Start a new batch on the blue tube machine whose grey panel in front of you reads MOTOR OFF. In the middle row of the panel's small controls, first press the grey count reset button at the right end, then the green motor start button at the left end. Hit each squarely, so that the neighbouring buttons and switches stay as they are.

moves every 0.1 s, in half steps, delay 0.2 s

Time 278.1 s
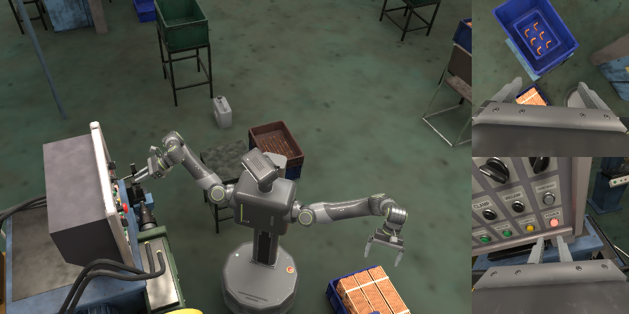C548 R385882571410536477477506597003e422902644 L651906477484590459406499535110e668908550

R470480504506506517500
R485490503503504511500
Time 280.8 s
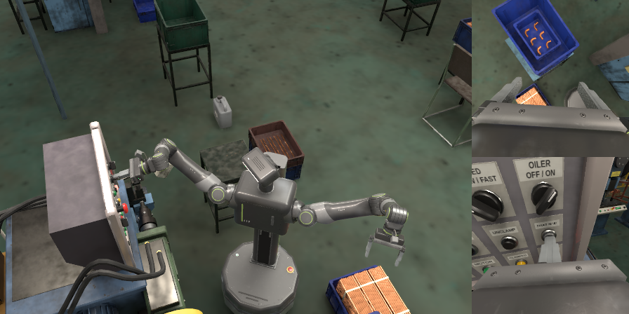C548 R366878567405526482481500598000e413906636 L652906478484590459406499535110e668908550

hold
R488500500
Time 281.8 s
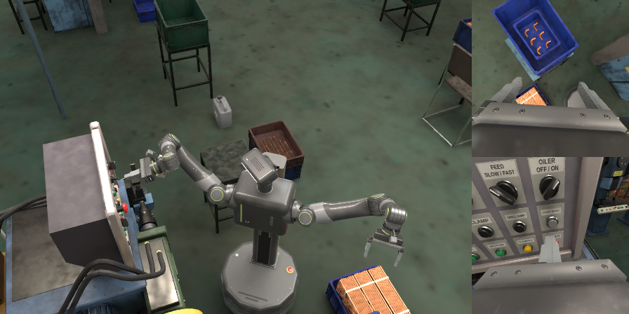C548 R382880567406526479478500598000e423899642 L651906478484590459406499535110e668909550

R523506488
R509504496501498498500
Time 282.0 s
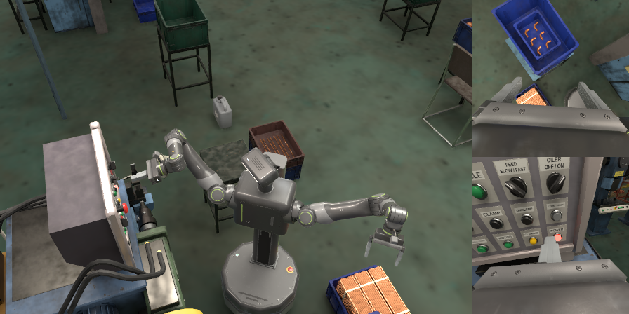C548 R388880565406526477476500597000e428894644 L652906478484590459406499535110e668909550

hold
hold
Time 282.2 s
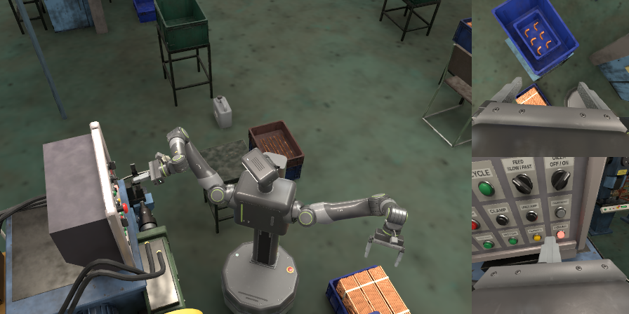C548 R389881563406526477476500597000e430893644 L651906477484590460406499535110e668908550

hold
hold
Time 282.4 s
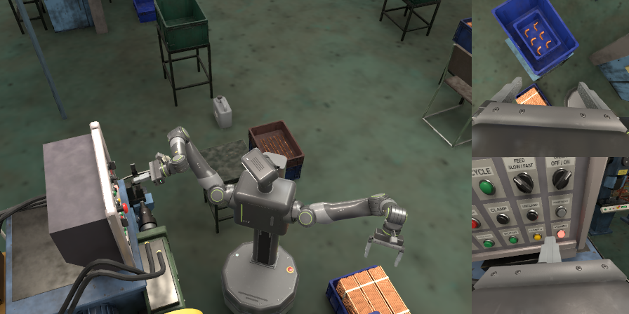C548 R389881564406526477476500597000e430893644 L651906477484590460406499535110e668908550

hold
R499498502 L499496502
R498492503e498494499 L501490503e499490502
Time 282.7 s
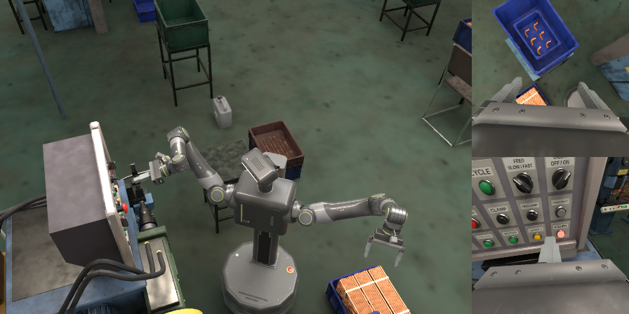C548 R389881564406526476476500597000e430893644 L651906477484590459406499535110e668908550

R500484504e497486501 L500482504e501486498
R500476504e498476499 L498474503e501478498
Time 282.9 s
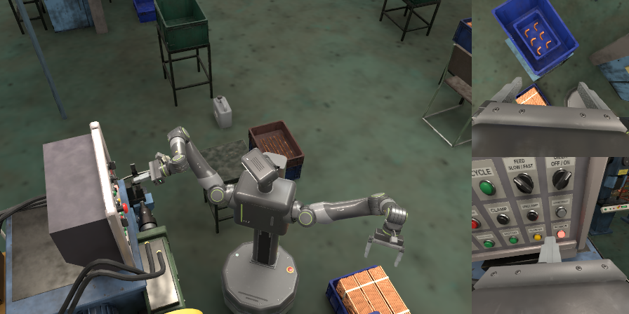C548 R389880564406526476476500597000e431892644 L651905477484590459406499535110e667907551

R501468503e498468499 L498466503e500468500
R499460502e498460499 L500460504e500462500
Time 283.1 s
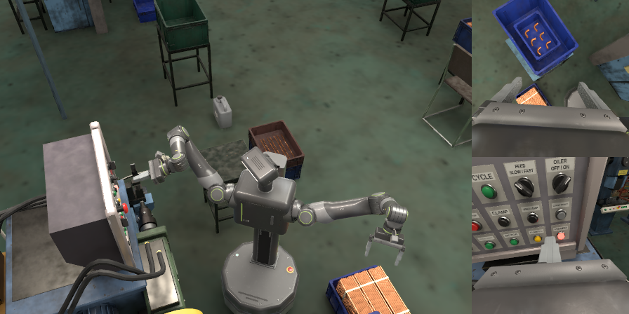C548 R389878564406526476475500597000e430889644 L651903477484590459406499535110e668905551

R498454503e504454500 L501452503e497450505
R500448504e511450502 L499446502e489436512
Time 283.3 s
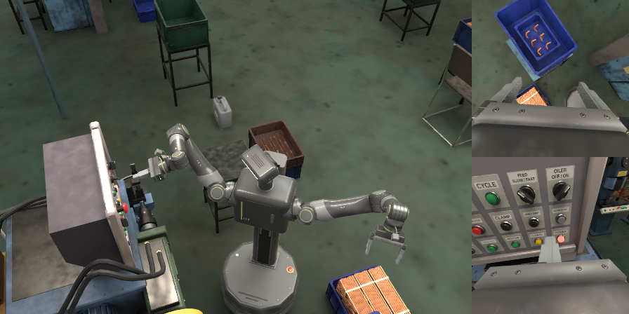C548 R389873564406526476475500597000e431885644 L651898478484590460406499535110e668900551

R500450504e509452501 L498448503e491440511
R498454503e504456500 L500452504e495450504
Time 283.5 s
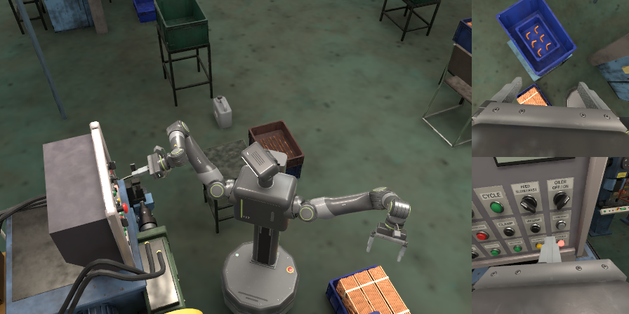C548 R389867564406526477476500597000e432879644 L651893477484590460406499535110e666893552

R499456502e503458499 L501456503e499456502
R499458502e500458500 L499458502e500458500
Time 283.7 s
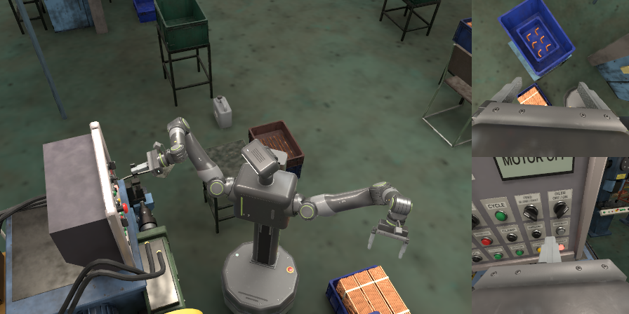C548 R389862564406526476476500597000e432874644 L651887478484590460406499535110e666888553

R501460503e496462500 L499460502e502464497
R501460503e496460500 L501458503e504462498
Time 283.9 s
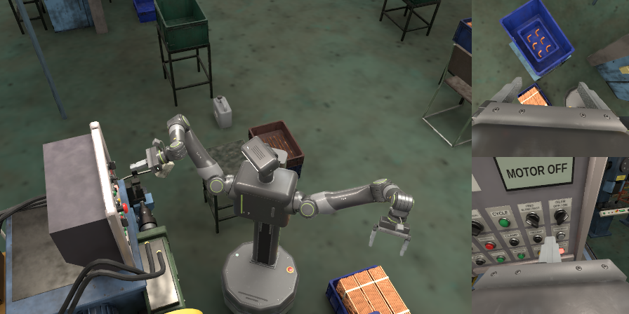C548 R389858564406526476476500597000e432870644 L651883477484590460406499535110e666883553

R500458504e498458499 L500456504e501458498
R498456503e500458500 L498454503e499456502
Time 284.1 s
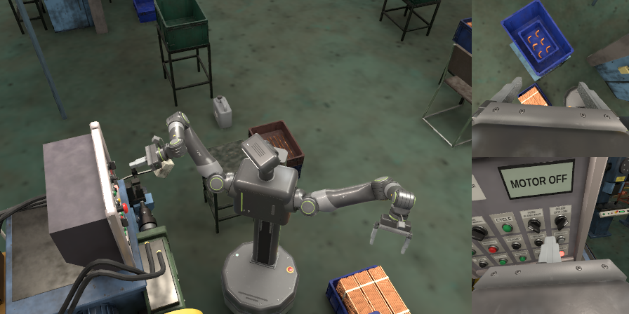C548 R389853564406526476475500597000e432865644 L651878477484590460406499535110e666879552

R498454503e503456499 L498454503e496454502
R498458503e500458500 L500458504e500458500
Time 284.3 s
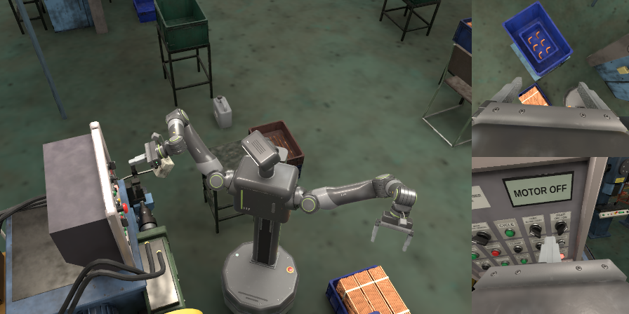C548 R389848564406526476475500597000e432860644 L651873477484590459406499535110e666874553

R500460504e498462499 L501460503e501464498
R501458503e500460500 L499458502e500458500
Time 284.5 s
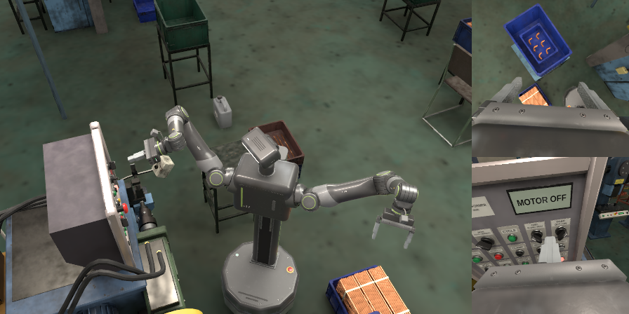C548 R389843564406526476476500597000e432856644 L651868478484590460406499535110e666869553

R501456503e503456499 L499454502e497454501
R498456503e500456500 L500454504e499456502
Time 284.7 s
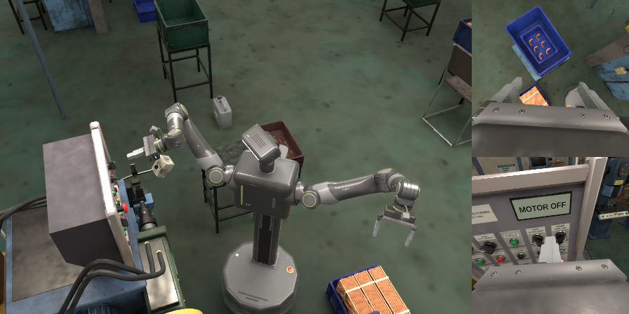C548 R389839564406526476475500597000e432851644 L651864477484590460406499535110e666865553

R498460503e496460500 L500458504e504464498
R500458504e498458499 L498456503e501460498
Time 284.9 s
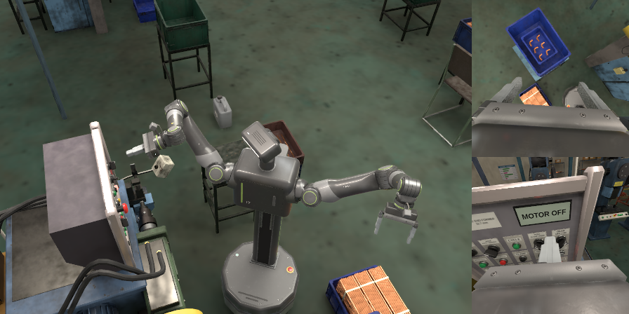C548 R389834564406526476476500597000e432846644 L651859477484590459406499535110e666859553

R501456503e498458499 L499456502e501458498
R500454504e503454499 L500454504e499452502
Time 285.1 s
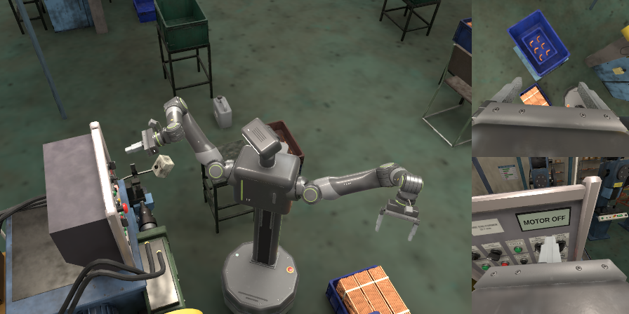C548 R389830564406526476476500597000e432842644 L651855477484590459406499535110e666855552

R498458503e500458500 L500456504e500458500
R498458503e500458500 L500456504e499456502
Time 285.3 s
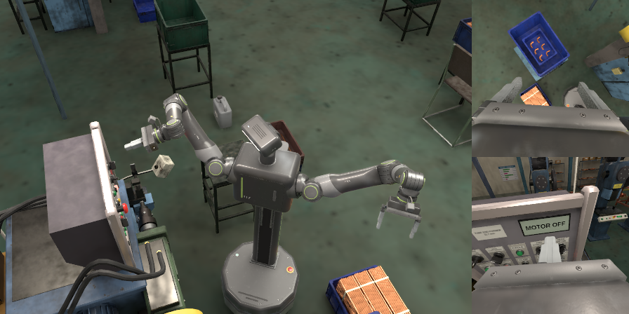C548 R389825564406526476476500597000e432837644 L651850477484590460406499535110e666850553

R500460504e498460499 L498458503e501460498
R500456504e500458500 L498456503e500458500
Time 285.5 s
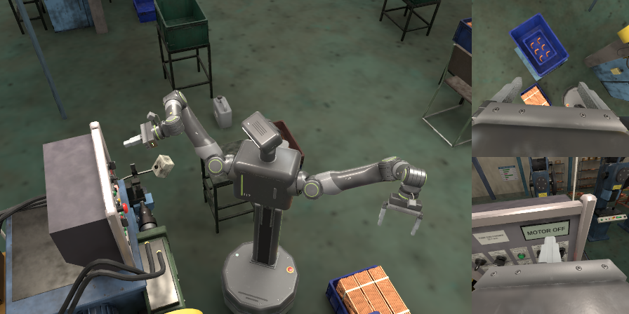C548 R389820564406526476476500597000e432832644 L651845477484590460406499535110e666846553

R499458502e498458499 L501458503e501460498
R499462502e494462499 L501462503e506468494
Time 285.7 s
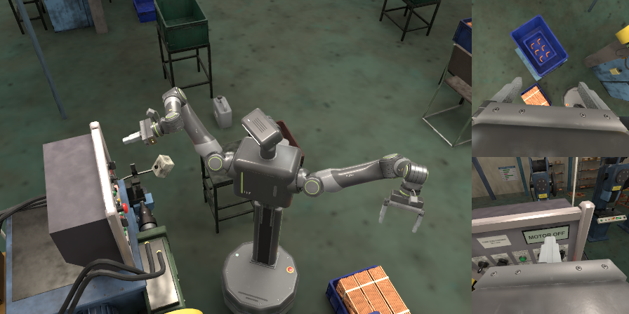C548 R389814564406526476476500597000e432828644 L651839477484590459406499535110e666841553

R500472504e485470498 L500470504e512484486
R500480504e489480498 L498478503e508490491
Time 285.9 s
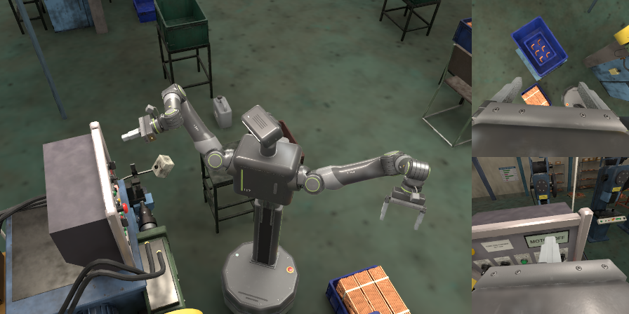C548 R389810564406526476476500597000e432823644 L651836477484590459406499535110e667837552

R500488504e498488499 L498488503e501490498
hold
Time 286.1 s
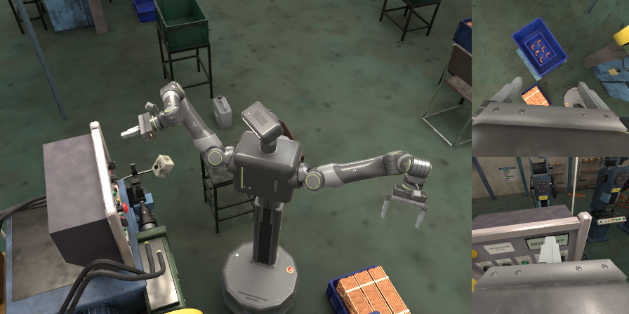C548 R389809564406526476476500597000e430821644 L651834477484590459406499535110e668836550

hold
R500498504
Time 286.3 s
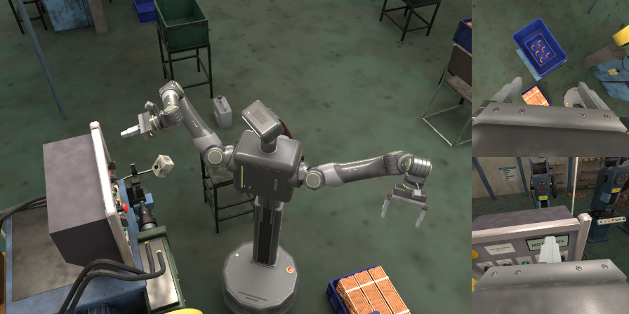C548 R389809564406526476476500597000e430820644 L651834477484590460406499535110e668836550

hold
hold
